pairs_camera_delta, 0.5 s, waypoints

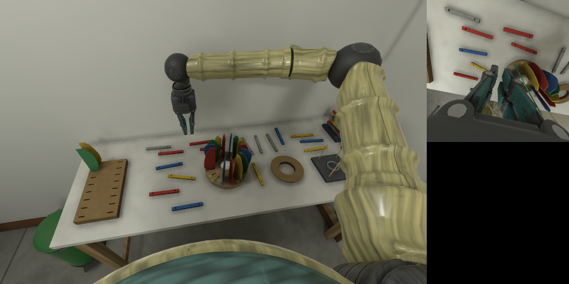R -98 -57 757, 4 74 67, 99 -12 7, 12. Base. Camera 729, 0 -69 -73

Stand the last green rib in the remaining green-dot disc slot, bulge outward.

position x=-161 y=+18 z=-16 rotation rx=+0.8 ry=+24.3 rz=+24.9 | base forward=+0 left=+0 turn_left=-0.1
